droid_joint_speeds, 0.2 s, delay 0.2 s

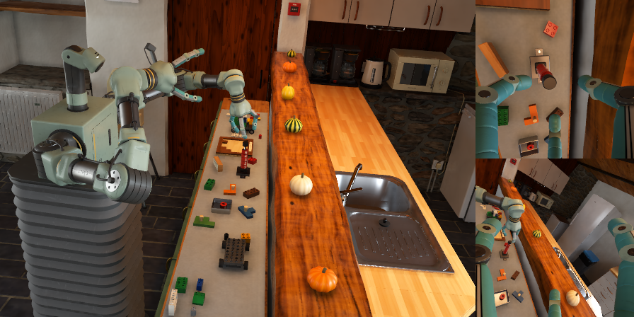R joints 98 35 -33 126 -125 80 -71, 405 -21 578, 52 85 -7, 85 -52 4, 142, tips 0 -82 147, 71 41 147, -71 41 147. L joints 103 64 -90 90 -134 112 22, 541 474 204, 25 13 -96, 79 54 28, 69, tips 0 43 146, 37 -21 146, -37 -21 146. Torso joints 440. Base. Camera 716 -1341 960, -10 89 -44, 99 14 6

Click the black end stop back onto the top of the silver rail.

[0.00, 0.00, 0.00, 0.00, 0.00, 0.00, 0.00, 0.00, 0.000, 0.000, 0.000, 0.000, 0.000, 0.000, 0.000, 0.000, 0.000, 0.01, 0.23, 0.04, 0.70, -0.49, -0.09, 0.48, 0.51, 0.000, 0.000, 0.000, 0.000, 0.000, 0.000, 0.000, 0.000, 0.000, 0.000, 0.000, 0.000, 0.00]
